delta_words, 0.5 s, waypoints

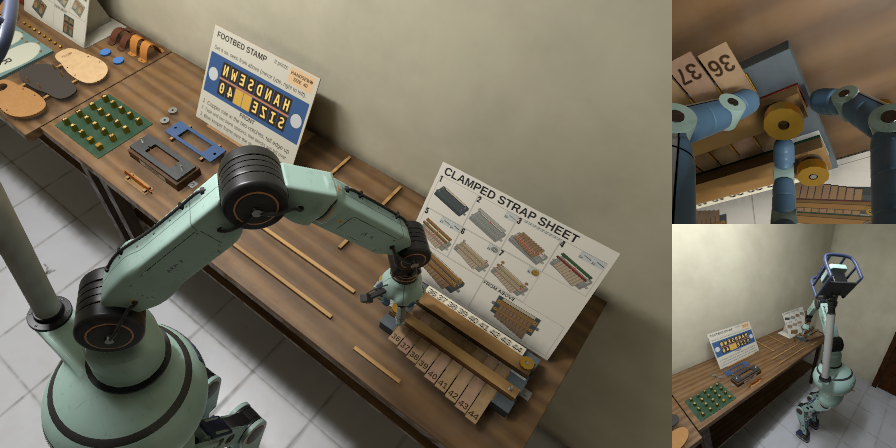R 146 1067 583, 1 100 1, 6 -1 100, 43, tips 0 -29 146, 26 15 146, -25 14 146. Base. Camera 1954, 0 79 61, 100 0 0

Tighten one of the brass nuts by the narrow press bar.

R right 1 up 1 tipnear 1 ccw 67 open 1t500500500i500500500m500500500 B500500500
